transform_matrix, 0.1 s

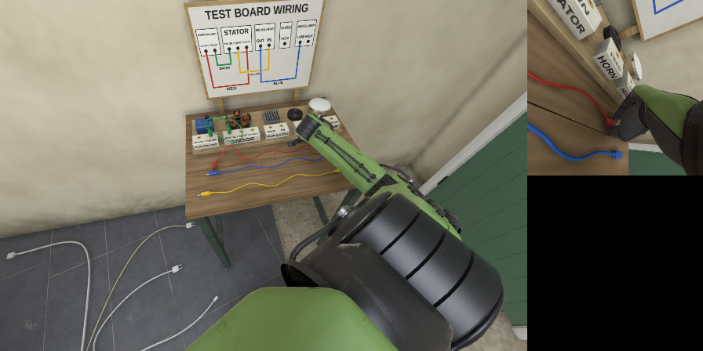R 402 -598 15, -39 -39 -83, 69 -73 2, 0, tips 15 38 124, 16 60 126, 7 45 62, -10 43 56. Base. Camera 106 -45 613, 46 -37 -81, -63 -78 0
matrix: 0.612 0.687 -0.392 0.402 0.563 -0.726 -0.395 -0.598 -0.555 0.021 -0.831 0.015; gripper: 0.000; thumb: 0.015 0.038 0.124; index: 0.016 0.060 0.126; middle: 0.007 0.045 0.062; ring: -0.010 0.043 0.056
base: 0.000 0.000 0.000

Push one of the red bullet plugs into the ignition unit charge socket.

matrix: 0.612 0.686 -0.393 0.402 0.562 -0.727 -0.395 -0.599 -0.557 0.020 -0.830 0.012; thumb: 0.015 0.040 0.124; index: 0.015 0.058 0.125; middle: 0.007 0.044 0.063
